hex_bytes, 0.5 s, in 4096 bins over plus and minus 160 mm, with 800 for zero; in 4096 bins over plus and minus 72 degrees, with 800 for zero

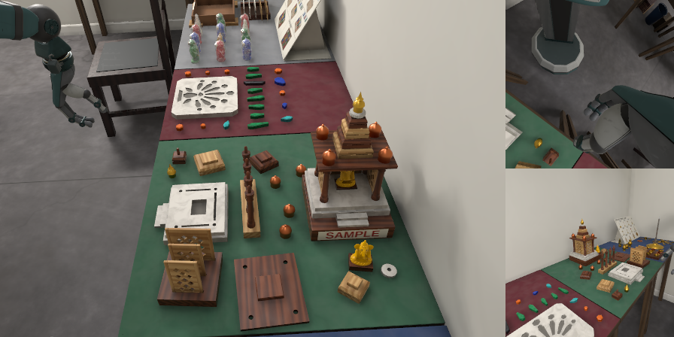R -412 559 850, 64 77 6, -77 64 3, 41, tips 15 19 125, 24 75 125, 6 75 125. Base. Camera 766, -2 66 75, 100 4 0

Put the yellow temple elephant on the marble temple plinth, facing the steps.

80B7FC80780680880C921800800800800800800800800800DCB7AC746
